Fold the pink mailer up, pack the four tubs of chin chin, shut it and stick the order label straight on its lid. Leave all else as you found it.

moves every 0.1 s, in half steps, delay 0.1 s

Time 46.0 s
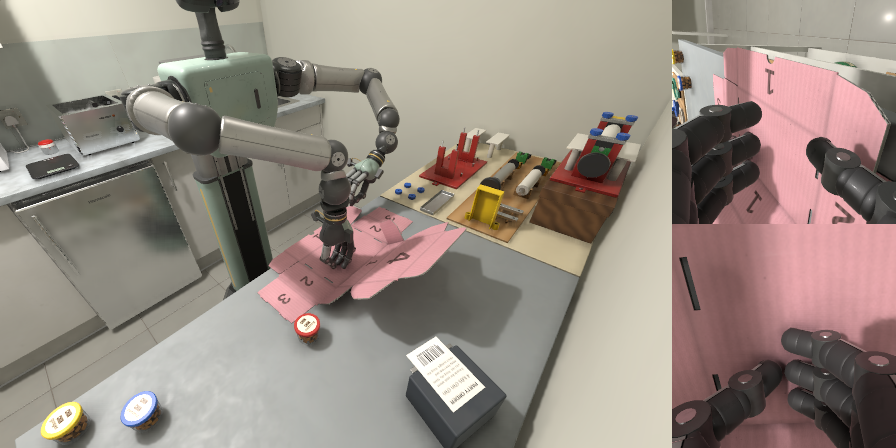C536 R496644406498600497570504572001t500489644i523508646m500508646r477509646e432543394 L507627465442557442540582540030t500524645i523477647m500476647r477476647e533562579

R496526500i500516506r500514505 L520506542510498493500
R496524500m500512505r500514505 L517522541508498494500
Rt500499500m500512505 L511542526
R496526502t500501500i500515505 L507552514497500504500
Ri500515504r500513504 L504548507494500505500t500498500i500502500m500502500r500502500
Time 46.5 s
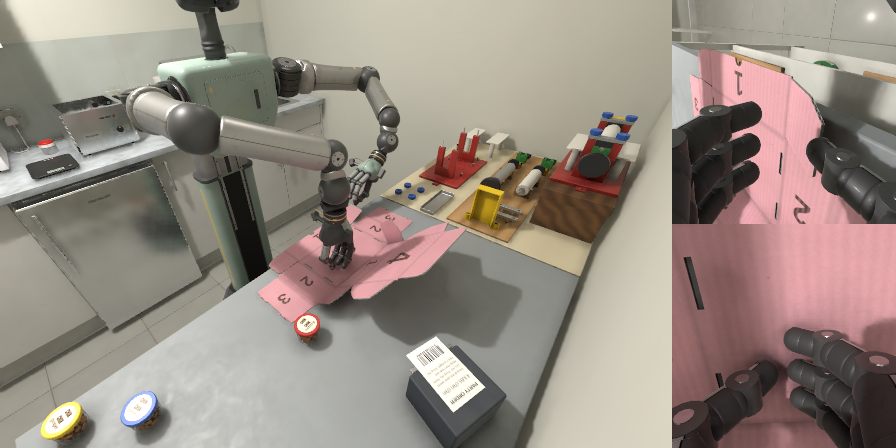C536 R496644405498600497570504572005t500487645i523509647m500510647r477510647e432543394 L511634473445561443542579544030t500524645i523477647m500476647r477476647e531561583

L497528495t500495500i500505500m500506500r500506500
Rm500511504 L489510488498500501500t500495500i500505500
Ri500515504 L485502483t500495500i500505500m500506500r500506500
L485500483t500498499i500501499m500502499r500502499
L486498482t500492497i500505498m500505498r500505498
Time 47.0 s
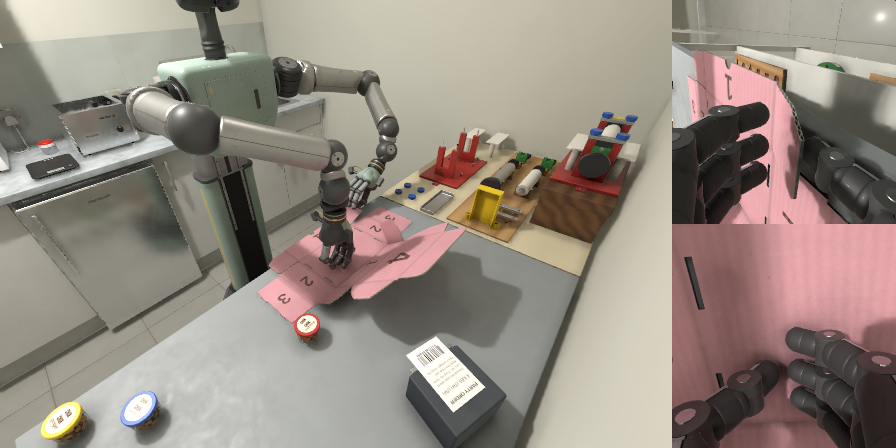C536 R496644405498600497570504572005t500488645i523511647m500510647r477511647e432543394 L509639471443558442540581542019t500519645i523482647m500483647r477483647e531564582

Rr500512503 L486498482t500487495i500507498m500507498r500507498
Rm500511503 L488500486t500483493i500509497m500509497r500509497
Ri500514504 L491502491t500484493i500508497m500508497r500508497
L495502496t500488495i500507498m500507498r500507498
L498504496i500506499m500507498r500506498
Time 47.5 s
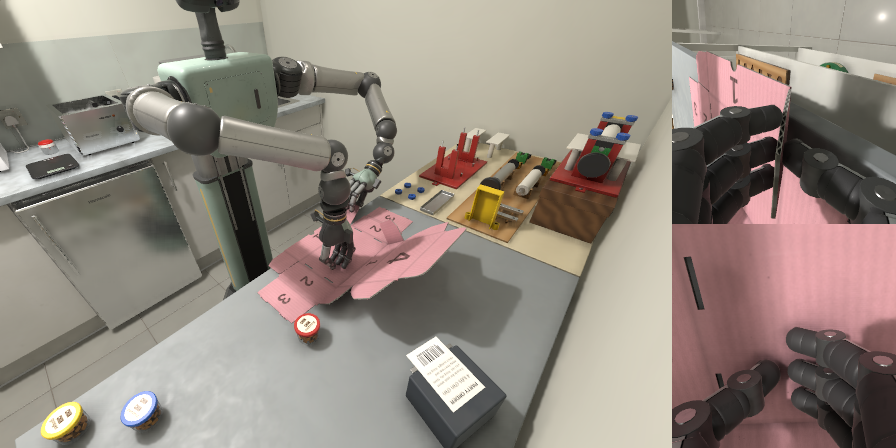C536 R496644405497600497570504572005t500488645i523511646m500510647r477511646e432543394 L506639468443558442540581542000t500506640i523490644m500490644r477490644e532565580

Ri500513505r500511504 Lr500507498
L498506496t500491496m500507498
Rr500510504 Lt500490496i500506498r500507498
Lm500507498
hold
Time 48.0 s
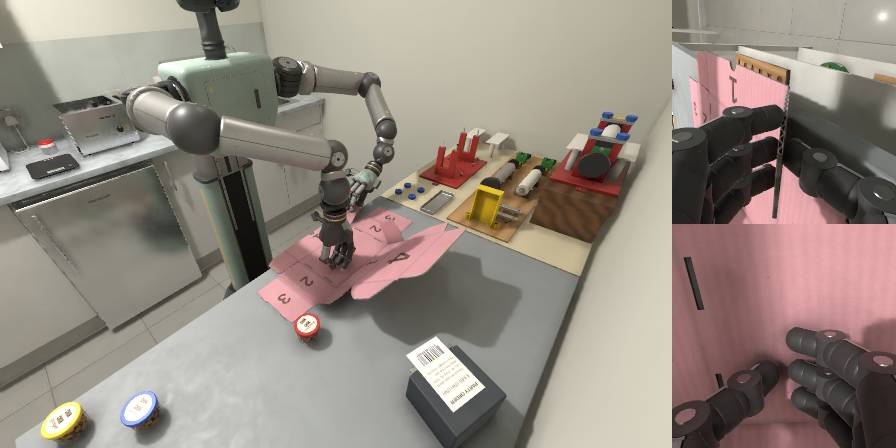C536 R496644405497600497570504571005t500488645i523511646m500510646r477511646e432543394 L506639468443558441540582542000t500506641i523491644m500491645r477491645e532565580

hold
Ri500513505m500510504r500510504 L500500491509494513500
L505496488517488525500e508500480
Ri500512505 L509492486521486527500t500489495i500506498m500508497r500509497
Rr500509504 L512492485521486527500
L513494486521482527500
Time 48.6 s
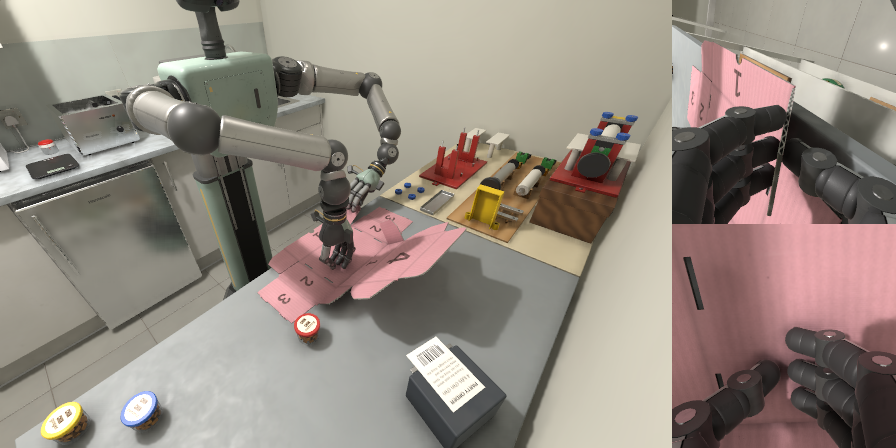C536 R496644405498600497570504571005t500488645i523510647m500510647r477511647e432543394 L507637467438555444522581554000t500506641i523493644m500491645r477489646e533565577

L513494486520480526500i500503499r500512495
L513496486520478526500
L513498486519478524500
L514500488519476524500t500488494i500501500r500515493
Ri500512504 L514500488521476523500
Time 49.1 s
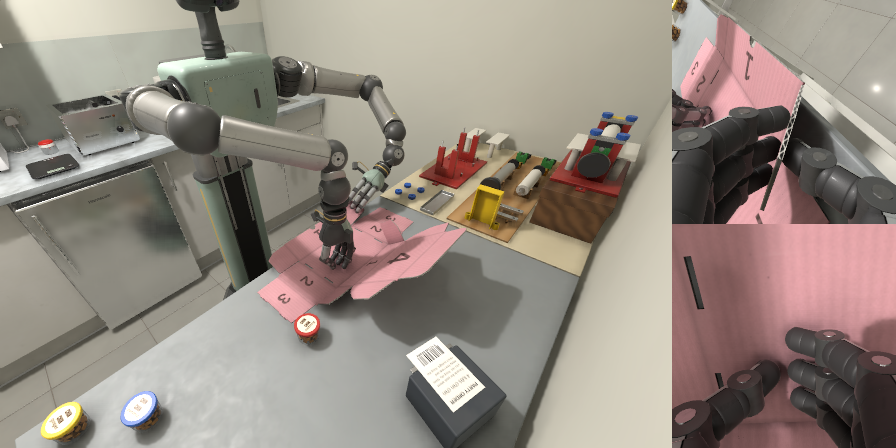C536 R496644405498600497570504571005t500488645i523510647m500510647r477511647e432543394 L510635465435550442493571570000t500507641i523495643m500491645r477487647e534567575

Rr500509503 L512500489522474520500
L511502490524474519500i500499501r500517492
L510504493525474518500t500489496i500503499m500507498
L510502493524472517500
L508502494524472517500
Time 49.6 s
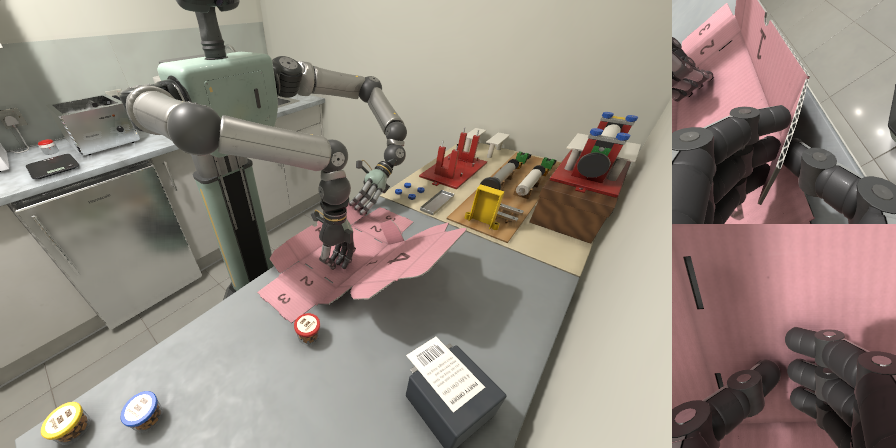C536 R496644405498600497570504571004t500488645i523510647m500510647r477510647e432543394 L513635464438550439466552578000t500506641i523495644m500491645r477485648e533568576

Rr500509503 L507502492524474517500
L507502492529476517500
Rr500508503 L504502491531478516500t500488494i500499500r500520491
Ri500512504 L506500490532478513500e508492485
L504500491532480513500
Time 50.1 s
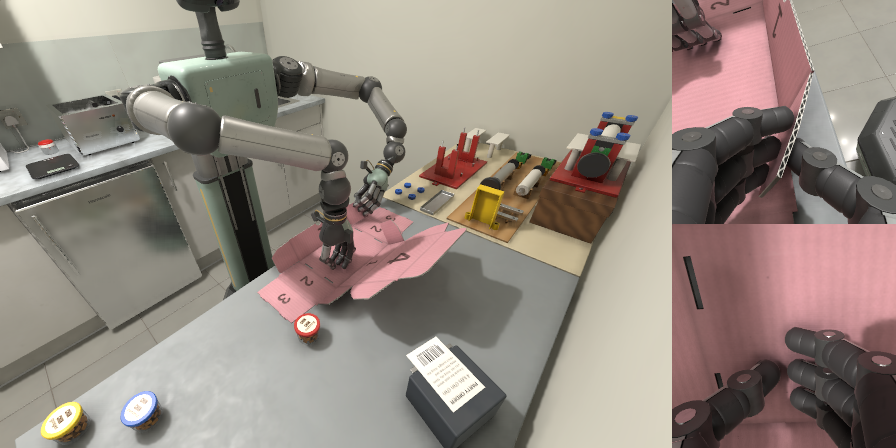C536 R496644405498600497570504571004t500488645i523510647m500510647r477510647e432543394 L515635463443556440444526578000t500507642i523496643m500491645r477485648e533569576

L504498491532480515500i500502499
L504498491532480515500
L505498488532484515500
L506498486533490516500
L506498486535494515500
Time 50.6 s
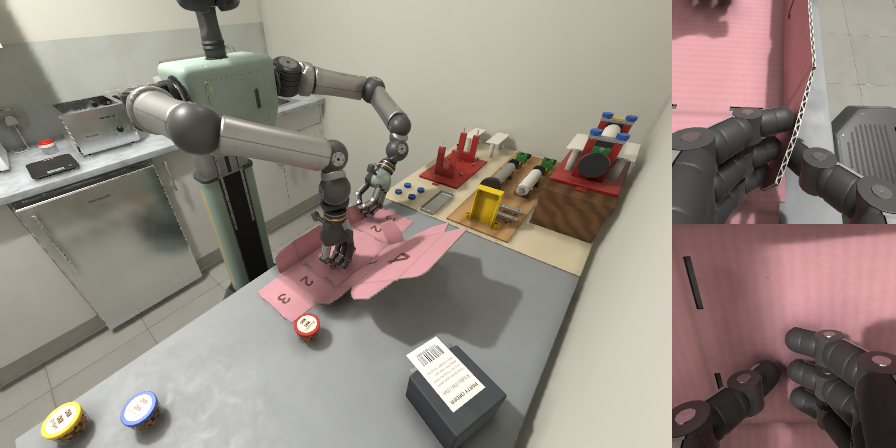C536 R496644405498600497570504572004t500488645i523510647m500510647r477510647e432543394 L517636461443565449431496572000t500507642i523497643m500491646r477485648e535568570

L508500485536494517500i500500501r500521489
Ri500512504 L508500485536494517500
L506500486536496517500
L505502484536500517500e507480406
Rm500510503 L507502483534502518500e507466393
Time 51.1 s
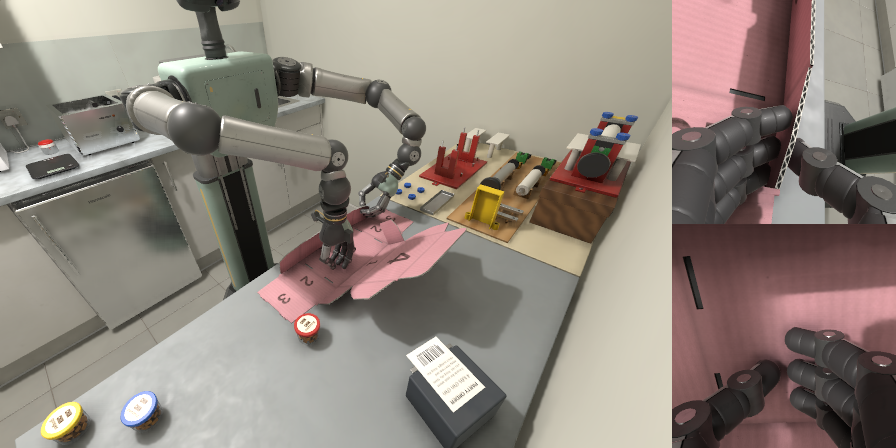C536 R496644405498600497570504572004t500488645i523510646m500510647r477510647e432543394 L519637459434568468432463563000t500507642i523496644m500491646r477486647e539567552

L507504483536504517500e499458377
L507508483534506518500e486458361
L505508484531504516500e475466366
Ri500512505m500511504 L504508487524504512500e465480376
L503510489519504510500e456490385
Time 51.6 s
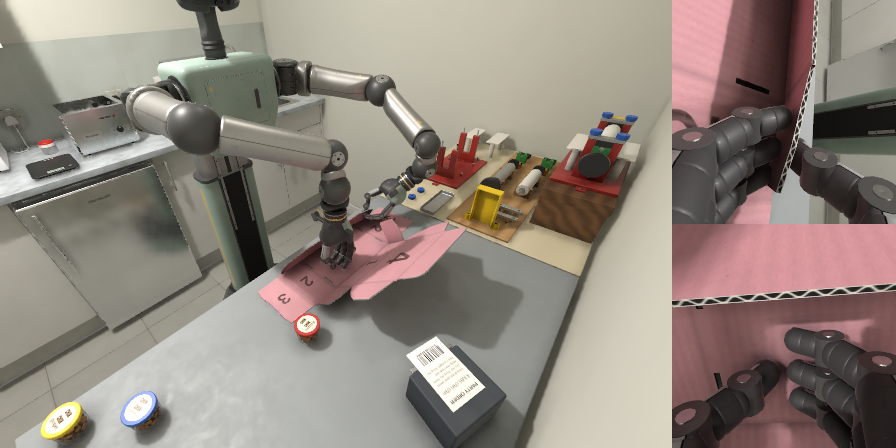C536 R496644405498600497570504572004t500488645i523510646m500510646r477510646e432543394 L522638457422562490442437551000t500508642i523496644m500492645r477487646e537557521

L501506493508502503500i500501499m500505498r500518491e481494456
Re508512507 L496500500492500493500
Rr500509504 L490498507477498487500e538510611
L490496507472496481500e533512632
L489492506469494480500e524516623
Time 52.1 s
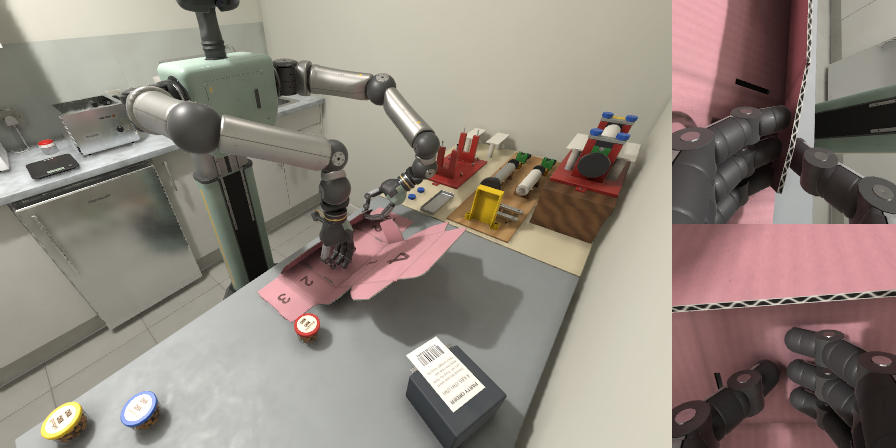C536 R496644405498600497570504572004t500488645i523510646m500510646r477510646e432542394 L521638457424564486441442556000t500508642i523495644m500492645r477489645e537557521

L489492506469496480500i500503499r500515493e511522607
Rm500511504 L488492504468498483500e502518594
L490492503467502484500
L490492503467504484500
L490492503468506485500i500505498
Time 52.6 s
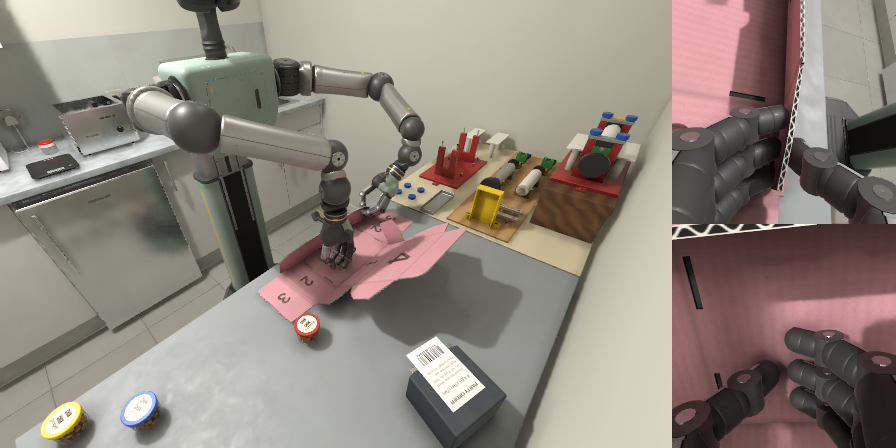C536 R496644405498600497570504572004t500488645i523510646m500510646r477510647e432542394 L519637460436568465433472569000t500508642i523494644m500492645r477490645e540561550

L488492504466506486500
Ri500512505 L488492504466506486500t500488495r500511496
L492494502471508488500t500495498i500502499m500502500r500504499
L495494498477510491500t500500499i500500499m500499500r500499501
Rm500511504 L496496497482510496500t500500499i500499500r500499500
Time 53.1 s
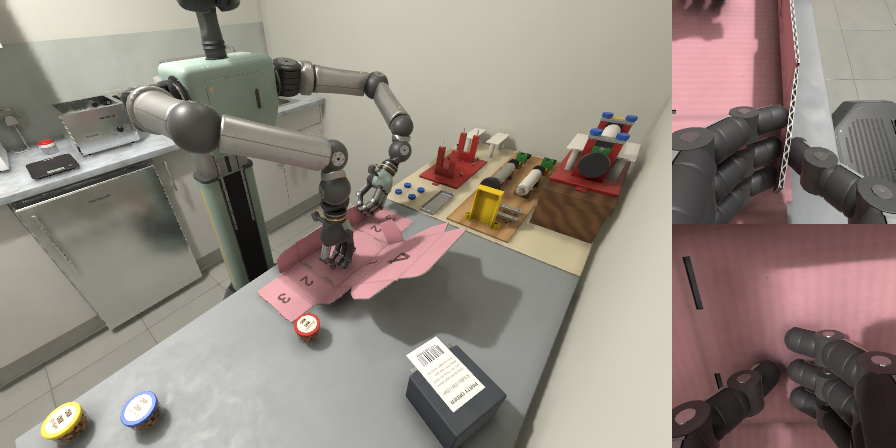C536 R496644405498600497570504572004t500488645i523510647m500510647r477510647e432542394 L517636461442564450436502577000t500509643i523494645m500492646r477490645e537563566

L496498497486512498500t500499499i500501500m500501500r500501500
L496500497489512497500i500499500m500500499r500501499
L496498497488512495500t500500499i500498500m500499500r500500499
L496498497484514490500t500503499i500495500m500495500r500496499
L496496497480516483500t500511501i500488501m500490501r500490500
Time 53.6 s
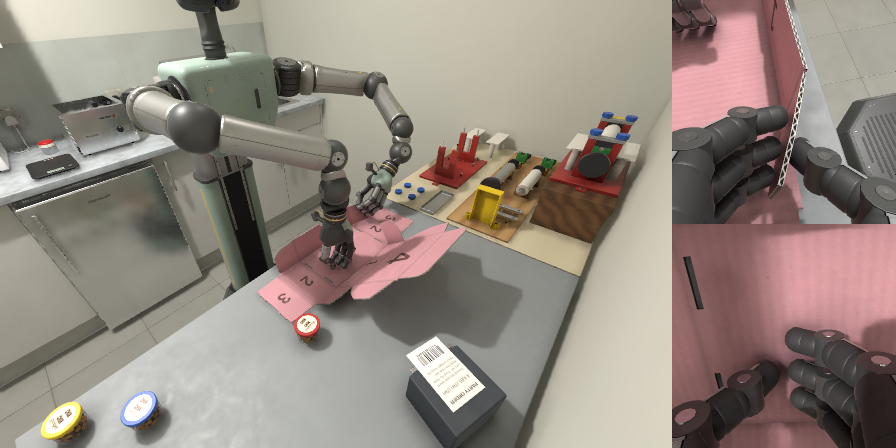C536 R496644405498600497570504572005t500488645i523510647m500510647r477510647e432542394 L516635461439560448446516583002t500511643i523493644m500491645r477488645e537563567

L496494500477518478500t500517502i500485502m500486501r500484501
L496494500475518479500t500518502i500484502m500485501r500485502
L497494499475518479500t500515501i500485501m500486500r500487501
Rr500508503 L495494498477518478500t500511501i500488500m500489500r500491501e501488506
L495494498478518480500r500496500
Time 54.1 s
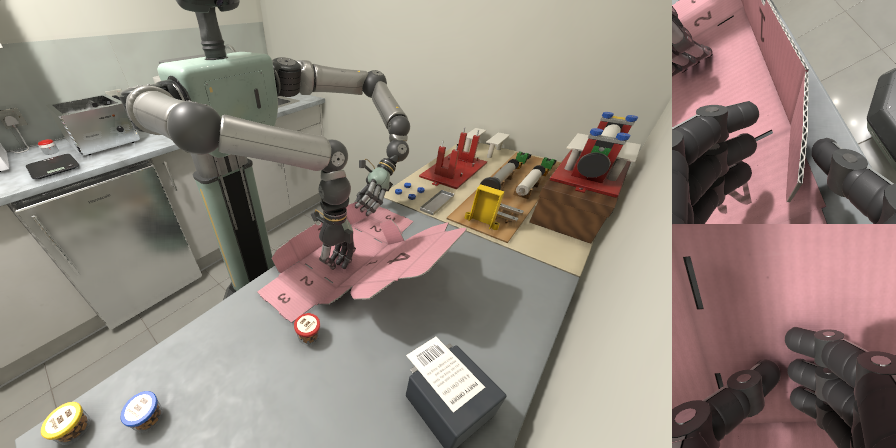C536 R496644405498600497570504572005t500488645i523510647m500510647r477510647e432542394 L515634461441559445466544583040t500530644i523473647m500472646r477469646e536562570

Rm500510504 L495494498477518478500i500496500
Ri500512504 L496496500475518479500
L496496500476518481500
L495494498478518480500
L495494498477518478500
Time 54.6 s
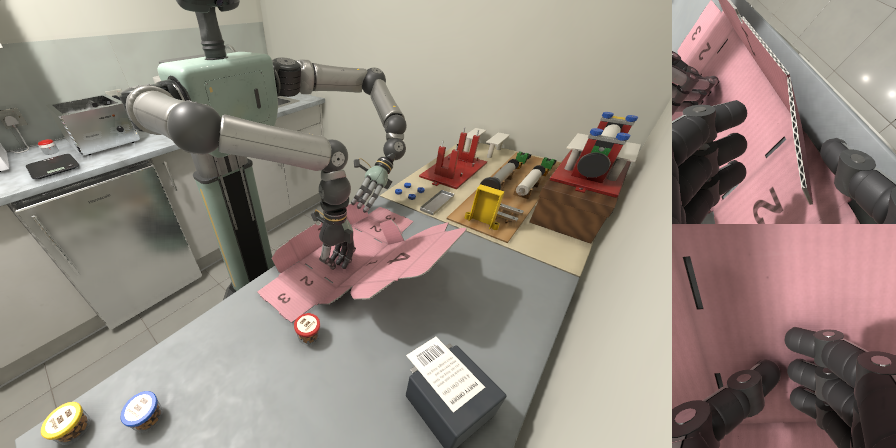C536 R496644405498600497570504572004t500488645i523510647m500510647r477510647e432542394 L514632461443558441491566574049t500534645i523467646m500467646r477467646e536560573

Rr500508503 L496494497475518479500
L496496500477518478500
L496496500477518478500
L495494498475518479500
L495494498475518479500
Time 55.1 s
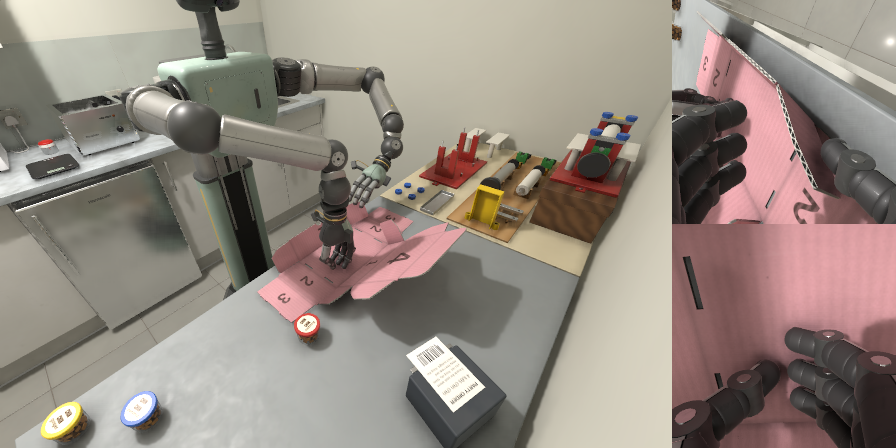C536 R496644405498600497570504572004t500488645i523510647m500510647r477510647e432542394 L513631461445555438517581556049t500534645i523467646m500467646r477467646e535560575

L495496498478518480500
Rm500510503 L495496498478518480500
L495494498477518478500
L497496499484512486500
hold
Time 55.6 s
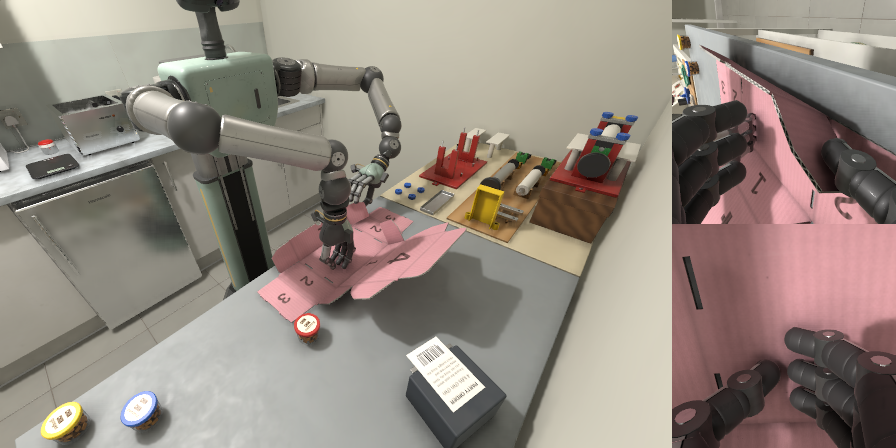C536 R496644405498600497570504572004t500488645i523510647m500510646r477510647e432542394 L512629461445552435541585533050t500535645i523467646m500467646r477467646e534560577

hold
L504492478502500499500t500501500i500499500m500498500r500499500
Rr500508503 L509484457502502499500t500505500i500495500m500495500r500495500e515494460
Rm500510504 L506486447t500510500i500492500m500492500r500492500
L497492447t500510499
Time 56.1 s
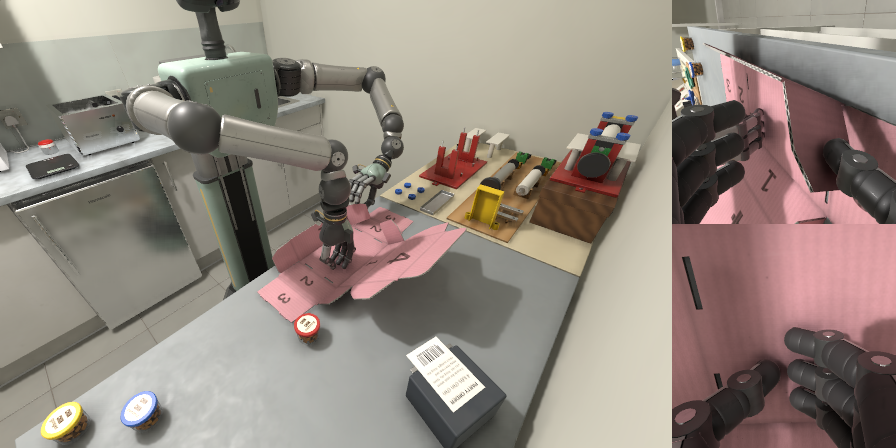C536 R496644405498600497570504572004t500488645i523510646m500510646r477510646e432542394 L513627455444552436543585532055t500537645i523465646m500465646r477465646e535559574

L488498450t500509499
L480502454
L469506458t500503500
L464508465
Ri500513504 L457512473t500499501
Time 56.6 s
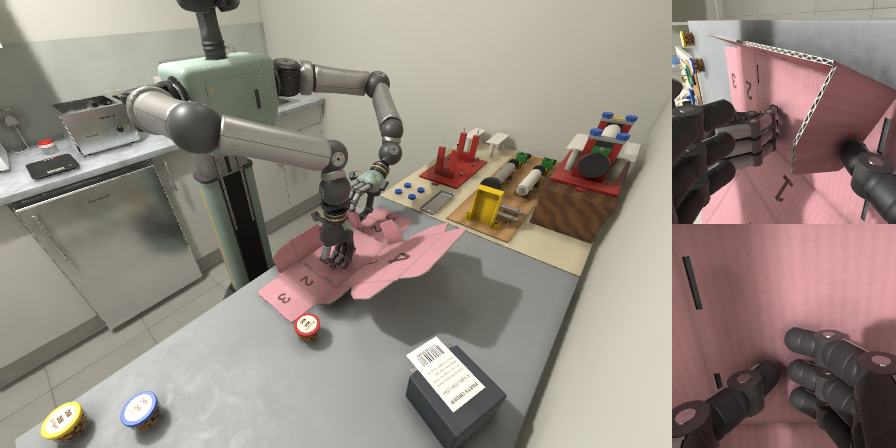C536 R496644405498600497570504572004t500488645i523510646m500510646r477510646e432542394 L508627443444553436543585532070t500547644i523460646m500460646r477459646e538562563

L454514481t500498501
L460514492t500497501
L468510499t500497500
Ri500513505 Lt500497500
L501498502t500497500
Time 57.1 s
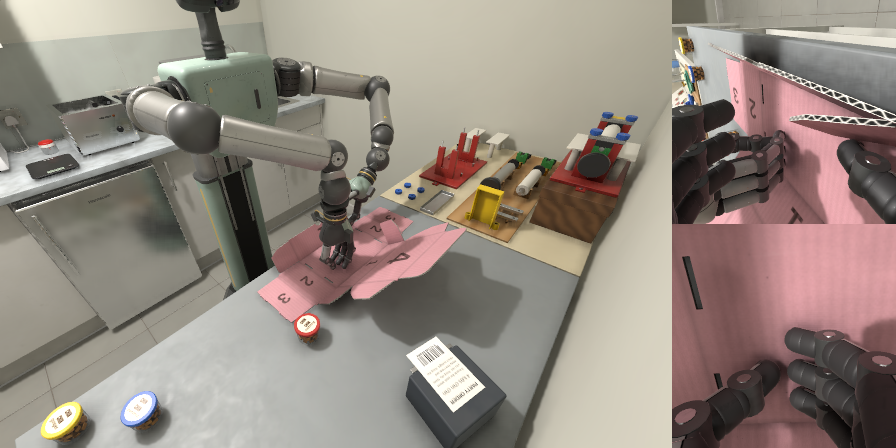C536 R496644405498600497570504572004t500488645i523510646m500510646r477510646e432542394 L498630440444553436543585532068t500545645i523460646m500460646r477459646e538565559

L522490504t500497500
L541482506e502480508
L549482513t500498500e500480513
L548486522e499484519
L537488532t500501500e495484530
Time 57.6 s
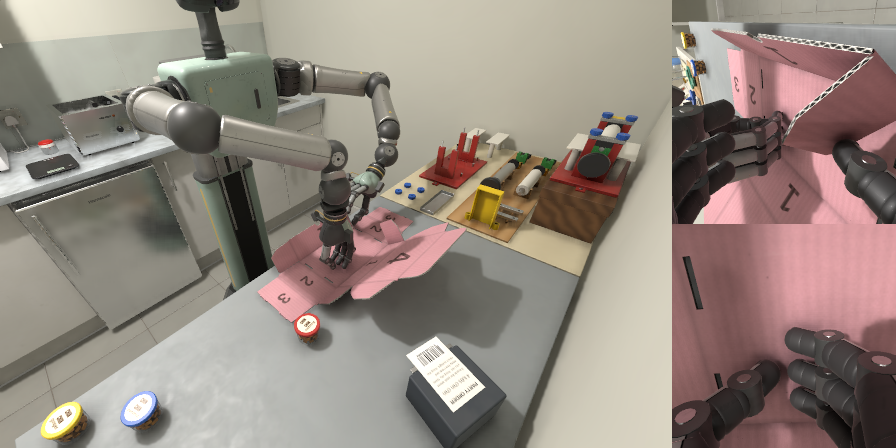C536 R496644405498600497570504572004t500488645i523510647m500510647r477510647e432542394 L507627443444552436543585532065t500542645i523460646m500460646r477459646e538562561

L531490542t500498500i500502500m500502500r500502500
L533494555504500503500t500495500i500505500m500505500r500505500
L540500565506500508500t500491500i500509500m500509500r500509500
L552506565510500511500t500489500i500511500m500511500r500511500
L565508561512500510500t500488500i500512500m500512500r500512500
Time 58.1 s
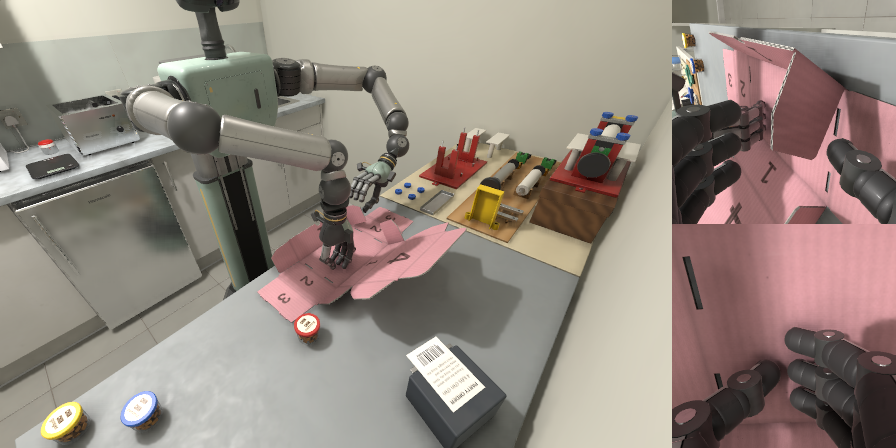C536 R496644405498600497570504572004t500488645i523510646m500510647r477510647e432542394 L517626458442552437539585535054t500537645i523465646m500465646r477465646e536559572

L581508539511500503500t500498500i500501500m500500501r500500501
L591508518508500498500t500493499i500503500m500503500r500503500
L581508508504502495500t500498500r500501500e514484459
L564510505504500495500t500495500i500505500m500506500r500505500
L544514506t500496500i500505500m500505500r500505500
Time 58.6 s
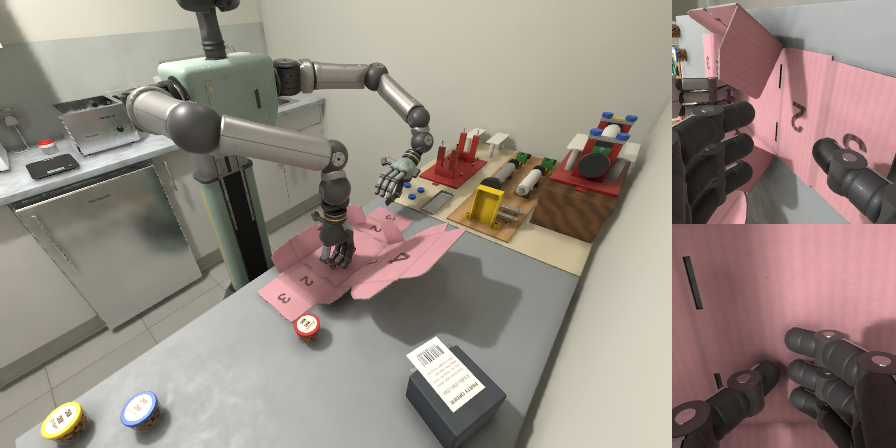C536 R496644405498600497570504572004t500488645i523510646m500510646r477510646e432542394 L539628466442556441539583540038t500528645i523473647m500473647r477472647e537555569

L527516508502500499500t500496499i500502500m500502500r500502500
L520516508t500488497i500506499m500506499r500506499
L519518506t500499500i500501500m500501500r500501500
L517520507t500494499i500504499m500504499r500504499
L514518506t500504501i500499500m500499500r500499500
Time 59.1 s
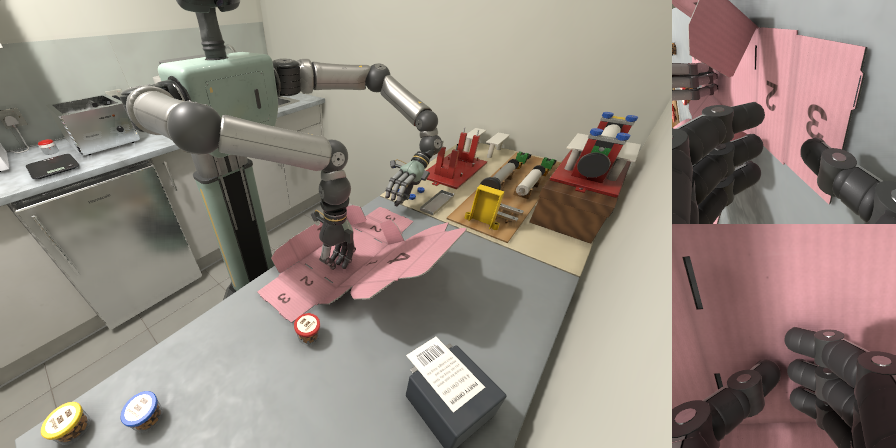C536 R496644405498600497570504572004t500488645i523510646m500510647r477510647e432542394 L547633468442557441539582541025t500521644i523478646m500478646r477477646e539556564

L510520502
L504524498i500498501
L498526496
L495524494
L495514496
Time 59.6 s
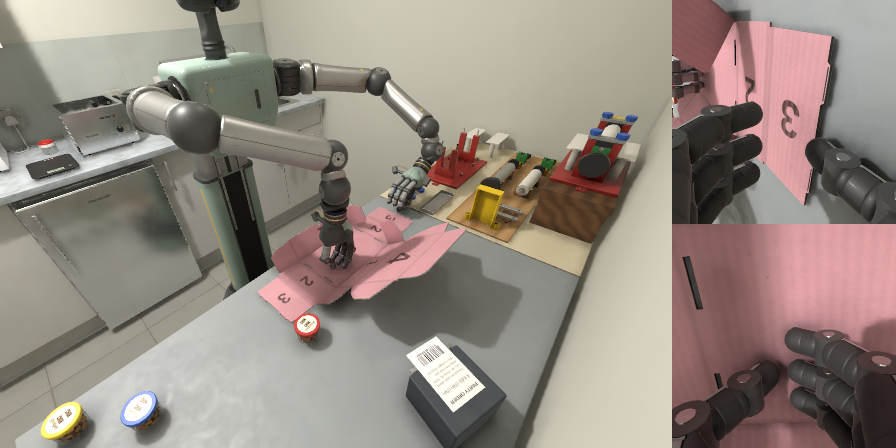C536 R496644405498600497570504572004t500488645i523510646m500510647r477510647e432542394 L549639468442557441539582541028t500524644i523477647m500478646r477477646e539558561

hold
Rr500507504 Lt500502501
hold
R495528503 L498500496
R495532503 L490500489t500503501
R495534503i500514505m500510504r500508503 L484498481
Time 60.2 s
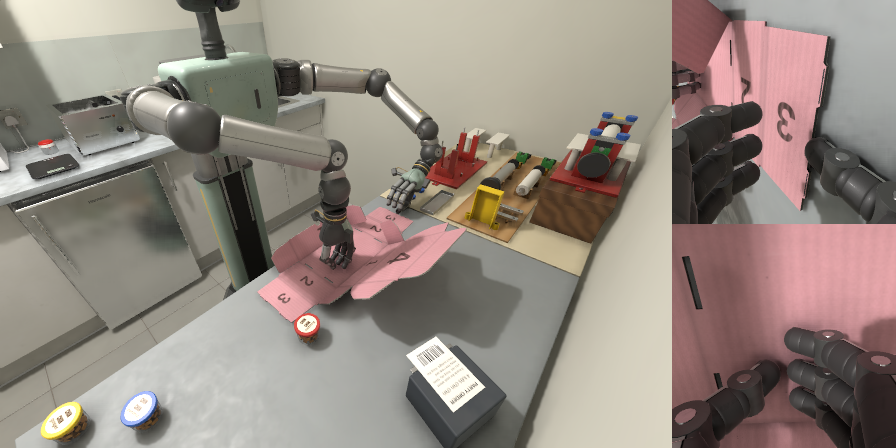C536 R496644406498600497570504572004t500488645i523510646m500510647r477510647e432542394 L548640468442557441539582541028t500523645i523477647m500478646r477477646e539559560

R494536501 L485498483t500503501
L487500484498500501500
L488498486
Rm500512504 L488494486
Ri500516505r500510503 L488490486
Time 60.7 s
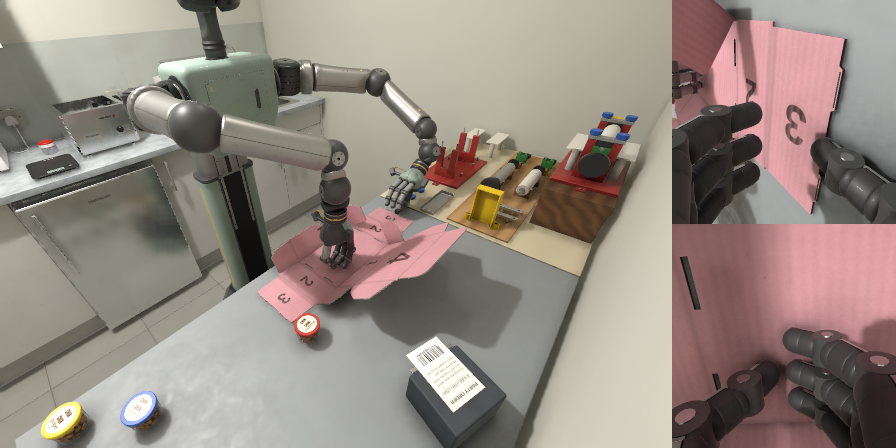C536 R496644406498600497570504572003t500488645i523509646m500509646r477509646e432542394 L547639467444558441540582542033t500528645i523477647m500478646r477477646e539559561

L488484486t500496500
Rm500512505r500510504 L487480484t500493500
Rm500512505r500510504 L487478484t500491499
L484480481t500488498
Ri500517506 L483482480t500486498
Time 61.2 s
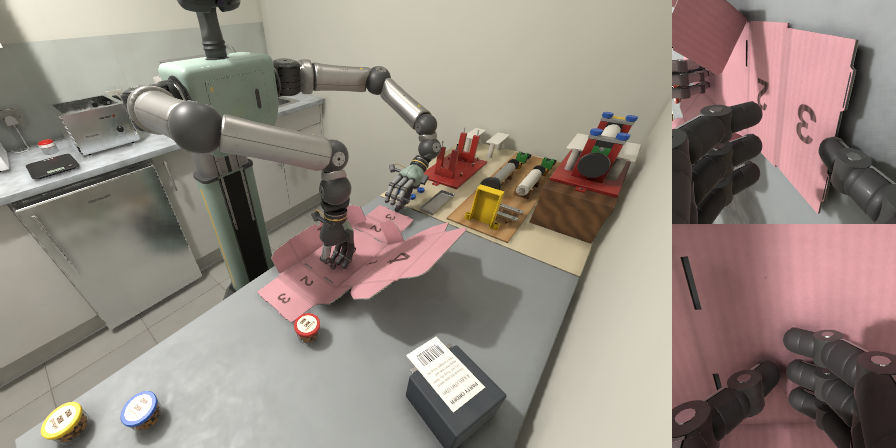C536 R496644406498600497570504572003t500488645i523509646m500509646r477509646e432542394 L546635466444558441540581543038t500533647i523477647m500478646r477477646e539557562

Rm500513505 L482482478t500485497
Rr500511504 L478482475t500484497
L477484474t500483497
L476486472t500484497
L475490470t500487498
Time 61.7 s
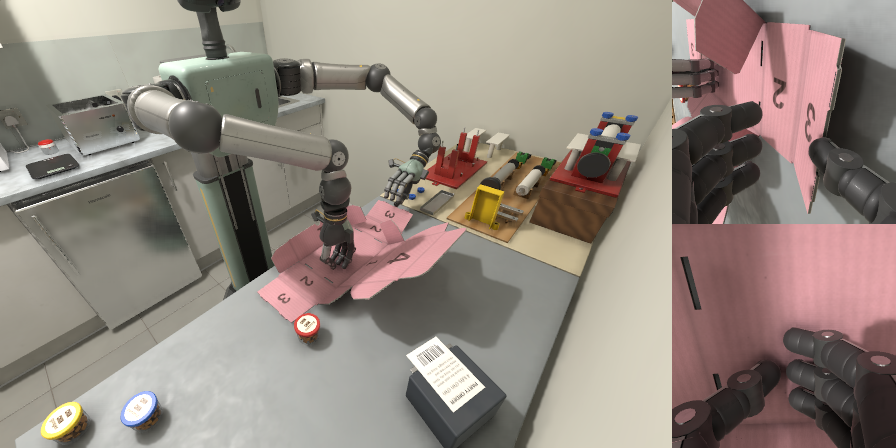C536 R496644406498600496570504572003t500488645i523509646m500509646r477509646e432542394 L545630465444559442540581543027t500523644i523477647m500478646r477477646e539555563

L477494474
Ri500518505m500513505r500511504 L482494478t500503502
Rm500513505 L487494484t500508504
Rm500513505 L492498489t500512505
Ri500517505 Lt500514505
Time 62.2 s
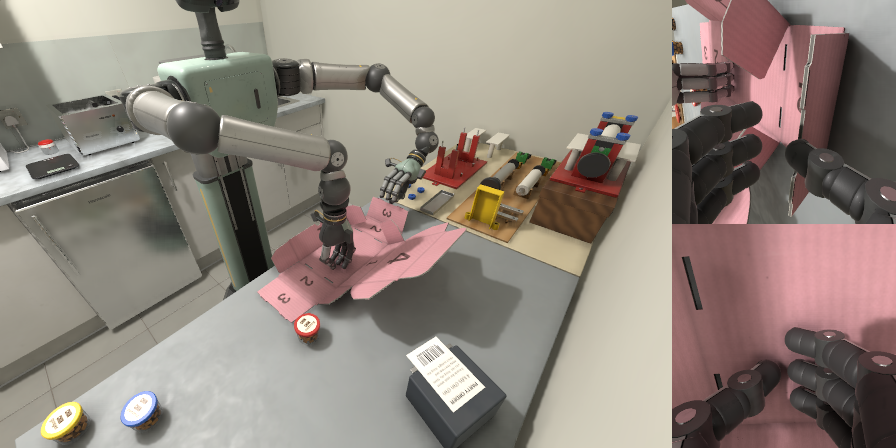C536 R496644405498600497570504572004t500489645i523510646m500510646r477510646e432542394 L541627460443557441539582541015t500511641i523477647m500478646r477477646e539556563

Ri500517506 Lt500516505
Rt500500499 Lt500518505
Lt500520505
Lt500521505
Rt500500501 Lt500521505
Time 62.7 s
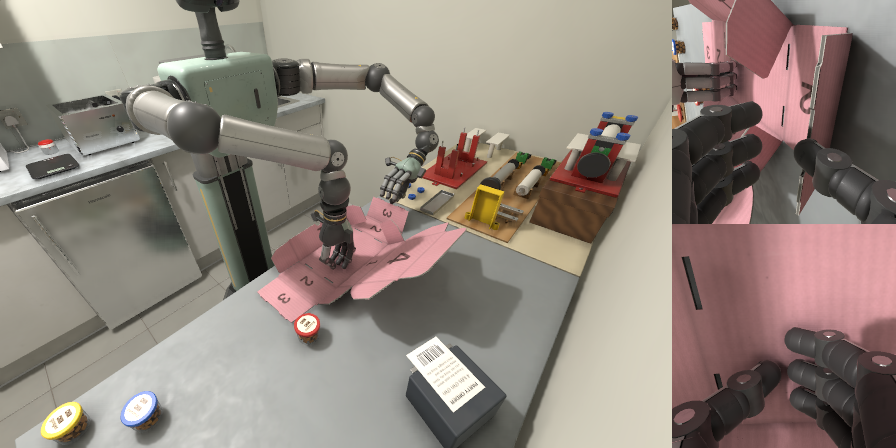C536 R496644405498600497570504572004t500489644i523510646m500510646r477510646e432542394 L541626460443557441539582541021t500517642i523477647m500478646r477477646e539555563

Lt500521505
Lt500522505
Lt500522505
Ri500518506r500511505 Lt500522505
hold
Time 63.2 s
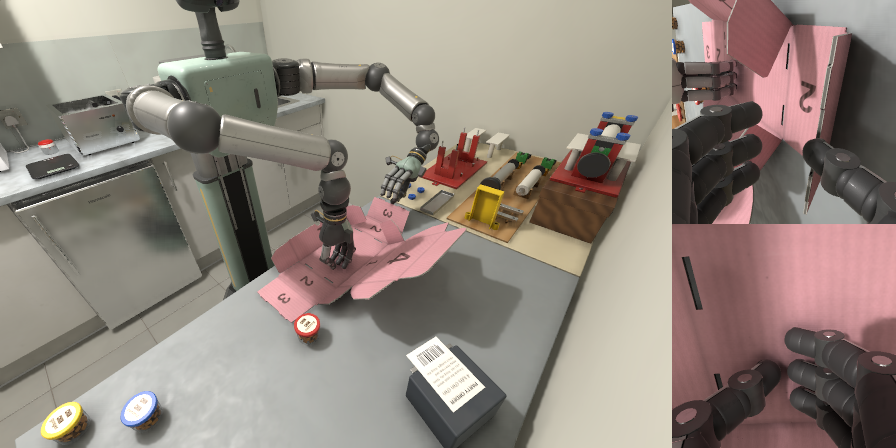C536 R496644405498600497570504571004t500489645i523510646m500510646r477510646e432543394 L541625461443557441539582541027t500522643i523477647m500478646r477477646e539555563

Lt500521505
Rt500499499 Lt500521504
Rr500511504 L494516492t500523504i500498500m500497501r500498501
R495532503 L509516509t500527502i500494499m500494500r500494500
R495528503 L526520527500502500500t500528501i500493499m500493500r500493500
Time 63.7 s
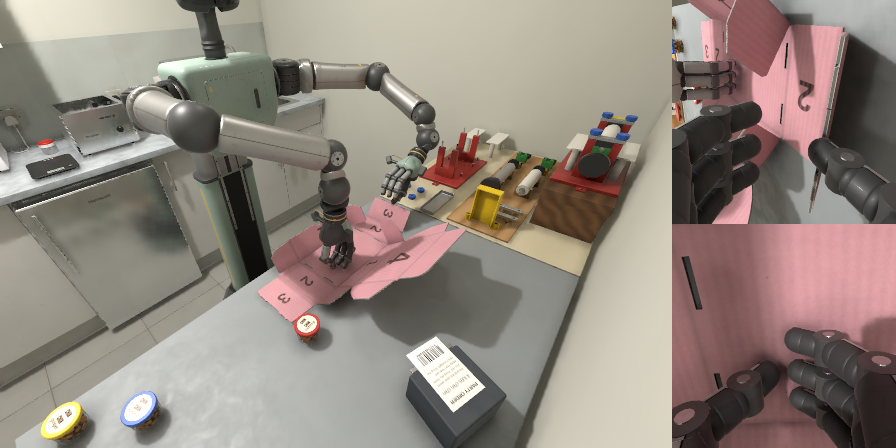C536 R496644405498600496570504572004t500488645i523510646m500510647r477510647e432542394 L542625462443558441540582542034t500528645i523476647m500476647r477476647e539555564

Rm500513505 L526536529502502499500i500495500r500495500
R495528503t500500501 L522546525504500498500t500508498i500495500m500495500r500495500
L508546511504500495500t500489499i500501500m500500499r500501500
Ri500516505r500509503 L497538495505500493500t500496499i500497500m500497500r500497500e502504486
Rt500501500m500511504 L489522488506500495500t500495499e502498487
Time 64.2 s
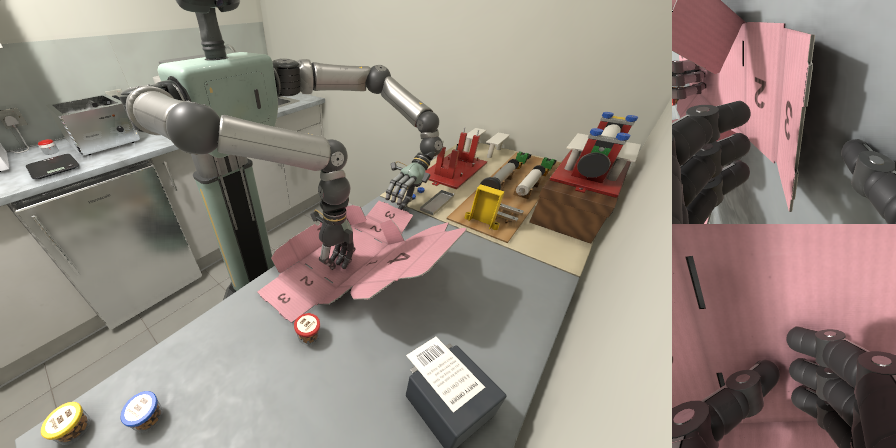C536 R496644405498600497570504572006t500488645i523511647m500511647r477511647e432542393 L548635467444561443542579544057t500545645i523470646m500470646r477470646e539557562

L485506485t500498499i500495500m500495500r500495500
Rr500508503 L489494488496500505500t500496500m500496500
Ri500515505m500510504 L496482493486498512500
L499478498481498519500
L496482497479500520500
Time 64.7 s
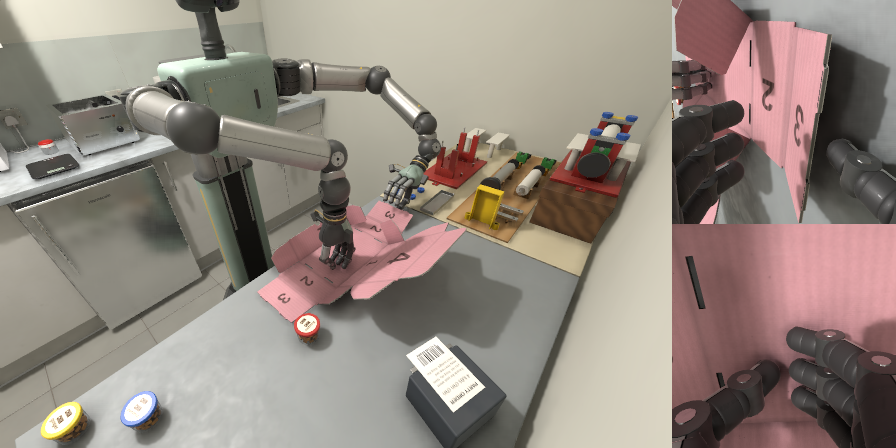C536 R496644405498600497570504572005t500488645i523511647m500511647r477511647e432542394 L546634465442556440539583540055t500538645i523465646m500465646r477465646e539557562

L492486489485500515500
Ri500515504m500510503r500508502 L484492481491500509500t500502500i500498500m500498500r500498500
L476498476t500504500i500496500m500496500r500496500
Rr500508502 L474500473496500502500t500502500i500498500m500498500r500498500
L474500471t500505500i500495500m500496500r500495500
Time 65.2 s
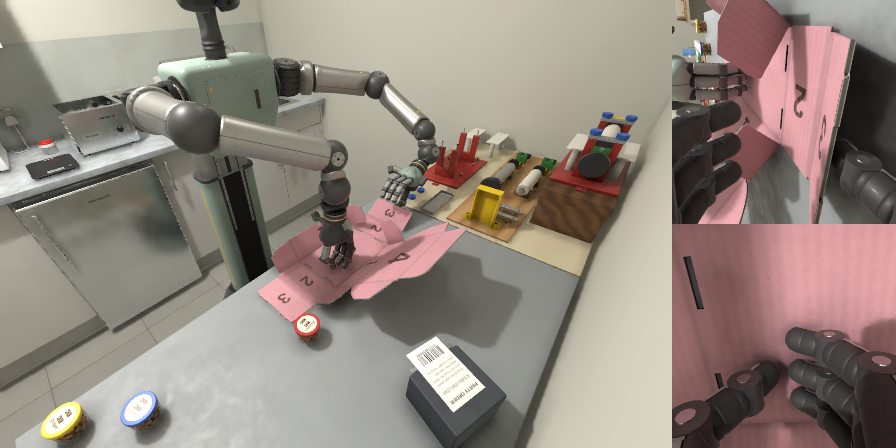C536 R496644405498600497570504572005t500488645i523510647m500510647r477511647e432542394 L542631461437544436530590531059t500539645i523463646m500463646r477463646e538562563

Ri500515505 L470500468t500503500i500498500m500498500r500498500
Rm500510504r500507503 L473498469t500506500i500495500m500495500r500495500
L474494471t500509500i500493500m500493500r500493500
L475488474499500503500t500508500
L476480476496500505500t500503500i500498500m500498500r500498500
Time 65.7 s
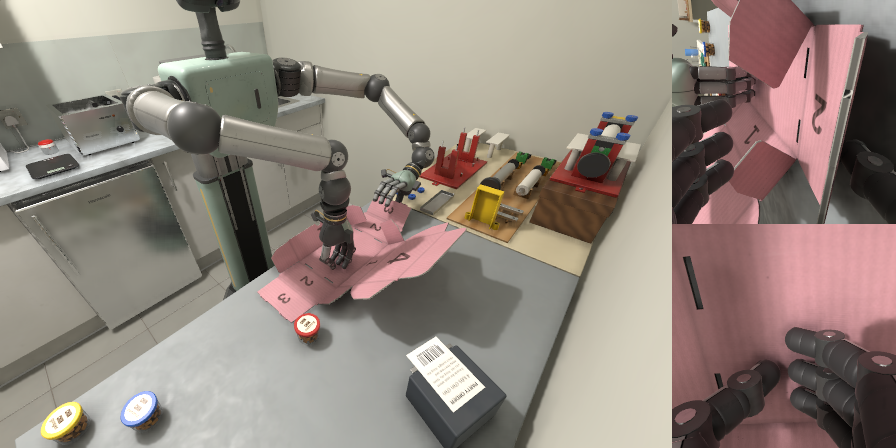C536 R496644405498600497570504572005t500488645i523510646m500510646r477510646e432542394 L535630454437543435530590531074t500549645i523457646m500457646r477457647e538564561

L480476479492500506500t500502500i500497500m500497500r500497500
Ri500515505 L483474480489500510500
Rm500509504 L483472480487500514500t500503500i500494500m500494500r500494500
L483472480487500514500t500506500i500492500m500492500r500492500
L481474481488500511500
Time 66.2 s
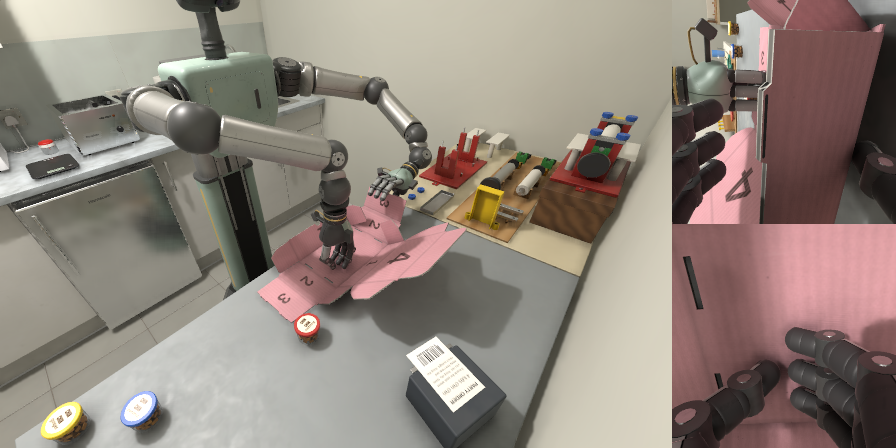C536 R496644405498600497570504572005t500488645i523510646m500510646r477510646e432542394 L530623449434532432522595523086t500556644i523451646m500452646r477451647e537567562

Rr500507503 L480478479490500507500t500498501i500500501m500500501r500501500
L478482475494500505500t500499501i500499500m500499500r500499500
Ri500514505 L475488474t500501501i500496500m500496500r500496500
L474494473500500500500t500504500i500494500m500494500r500494500
L474498473502500499500r500495500
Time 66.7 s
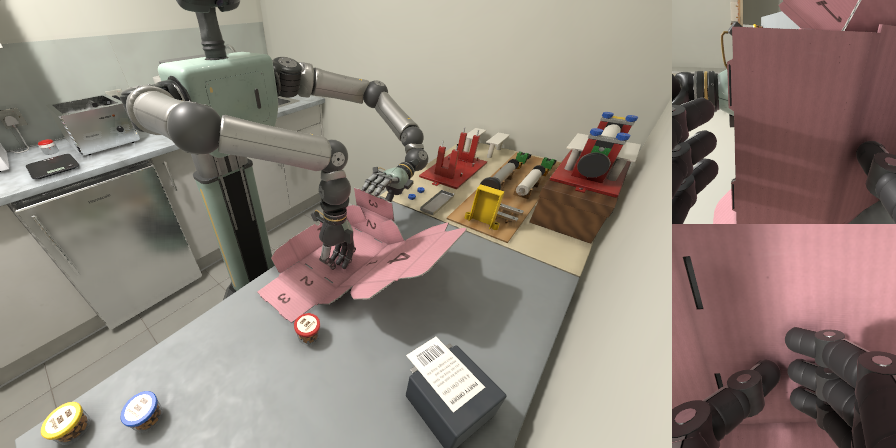C536 R496644405498600497570504572005t500488645i523510646m500510647r477510647e432542394 L524618443432525431517597518096t500560645i523446647m500446647r477446647e537570561

L478498475503500496500e502492487
L485500483504500495500e503490489
Rr500507503 L503504501
L520506521502500499500
L530510532502500499500t500501501
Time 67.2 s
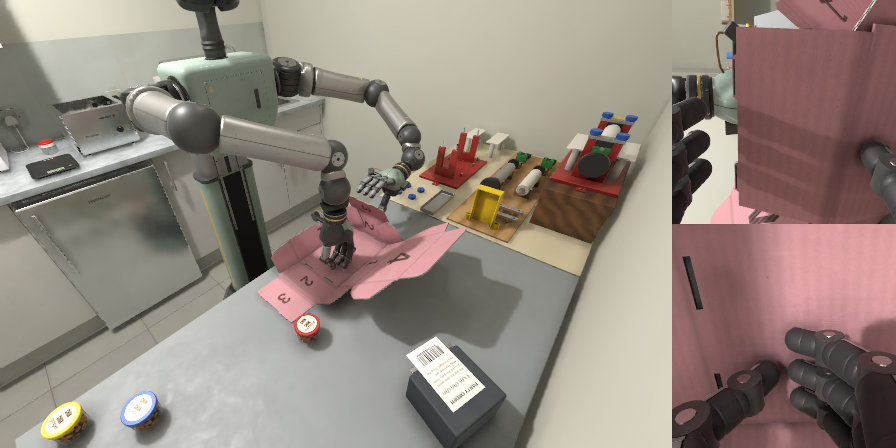C536 R496644405498600497570504572004t500488645i523510646m500510646r477510646e432542394 L522618440433529432520596521102t500562644i523442647m500443647r477442647e537568559

L530514532504500495500t500500501
L529516530506500495500
L530514532508500494500t500498501
L530514532509500491500t500497500
L529512530509500491500
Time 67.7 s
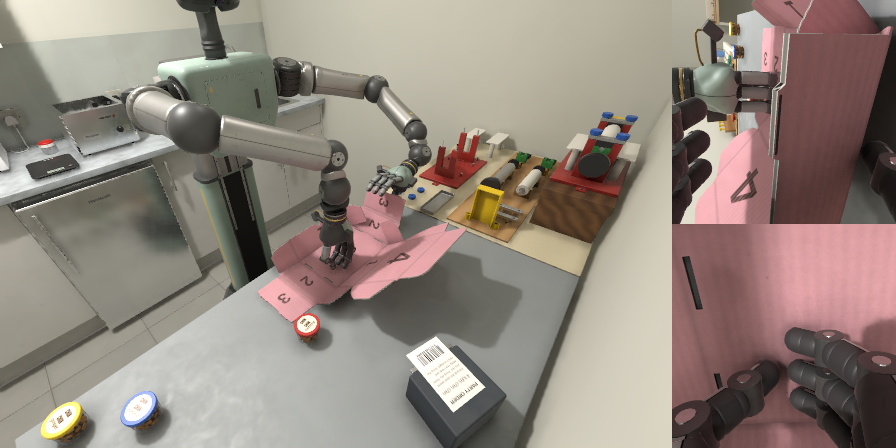C536 R496644405498600497570504572004t500488645i523510646m500510646r477510646e432542394 L530622450435535433524594525102t500562645i523442647m500443647r477442647e538565562

L518506518506500495500
hold
hold
hold
hold
R495484507t500498499i500517505m500511504r500509503 L505454504508500494500t500502500i500497500m500497500r500497500
